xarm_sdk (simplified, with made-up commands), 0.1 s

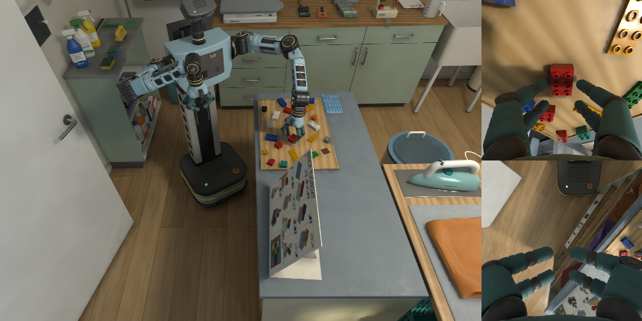R 415 -179 1145, 0 0 -100, 0 100 0, 19, tips 19 -18 109, 19 17 109, -19 17 109, -19 -17 109. L 580 222 898, 7 -19 -98, 93 36 0, 41, tips 19 29 131, 19 -28 131, -19 -28 131, -19 29 131. Base. Camera 1472 -561 2037, -58 32 -75, 50 86 -3
right.set_servo_cartesian([414.8, -179.0, 1145.3, 179.9, -0.2, 180.0])
right.set_gripper_position(143)
right.move_thumb(18.6, -18.0, 108.7)
right.move_index(18.6, 17.0, 108.9)
right.move_middle(-18.6, 17.3, 109.2)
right.move_ring(-18.6, -17.5, 109.2)
left.set_servo_cartesian([580.4, 222.2, 897.9, -179.9, 12.0, 111.1])
left.set_gripper_position(309)
left.move_thumb(18.6, 28.6, 130.8)
left.move_index(18.6, -28.2, 131.1)
left.move_middle(-18.6, -28.2, 131.1)
left.move_ring(-18.6, 28.6, 131.1)
base.move(0.0, 0.0, 0.0)

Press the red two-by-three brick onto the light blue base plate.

right.set_servo_cartesian([414.4, -179.2, 1145.3, 179.9, -0.2, 180.0])
right.set_gripper_position(145)
right.move_thumb(18.6, -18.1, 108.8)
right.move_index(18.6, 17.2, 109.0)
right.move_middle(-18.6, 17.4, 109.1)
right.move_ring(-18.6, -17.5, 109.1)
left.set_servo_cartesian([580.4, 222.2, 893.9, -180.0, 12.0, 111.3])
left.move_thumb(18.6, 29.0, 131.2)
left.move_index(18.6, -28.1, 131.5)
left.move_middle(-18.6, -28.0, 131.5)
left.move_ring(-18.6, 28.9, 131.5)
base.move(0.1, -0.1, 0.0)
